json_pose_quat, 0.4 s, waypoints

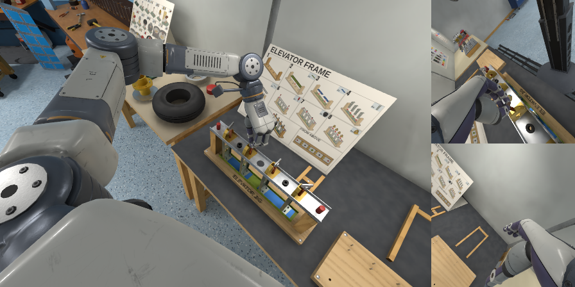R 392 -469 556, 0 0 -100, 100 0 0, 96, tips 15 -12 123, 21 106 124, 4 106 125, -13 107 122, -28 104 102. L 495 155 228, 0 0 -100, 47 88 1, 0, tips 16 -41 123, 24 -57 125, 5 -53 123, -10 -42 58, -22 -41 52. Base. Camera 112 42 704, 51 34 -79, 56 -83 0
{"right": {"position": [0.392, -0.469, 0.556], "rotation": [0.000, 0.707, 0.707, -0.001], "gripper": 0.096, "thumb": [0.015, -0.012, 0.123], "index": [0.021, 0.106, 0.124], "middle": [0.004, 0.106, 0.125], "ring": [-0.013, 0.107, 0.122], "little": [-0.028, 0.104, 0.102]}, "left": {"position": [0.495, 0.155, 0.228], "rotation": [0.001, 0.243, 0.970, 0.003], "gripper": 0.000, "thumb": [0.016, -0.041, 0.123], "index": [0.024, -0.057, 0.125], "middle": [0.005, -0.053, 0.123], "ring": [-0.010, -0.042, 0.058], "little": [-0.022, -0.041, 0.052]}, "base": [0.000, 0.000, 0.000]}

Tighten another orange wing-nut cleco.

{"right": {"position": [0.392, -0.470, 0.556], "rotation": [0.000, 0.707, 0.707, 0.000]}, "left": {"position": [0.495, 0.155, 0.229], "rotation": [0.000, 0.622, 0.783, 0.006], "thumb": [0.016, -0.053, 0.119], "index": [0.022, -0.049, 0.122], "middle": [0.006, -0.049, 0.122], "ring": [-0.010, -0.043, 0.056], "little": [-0.022, -0.042, 0.052]}}
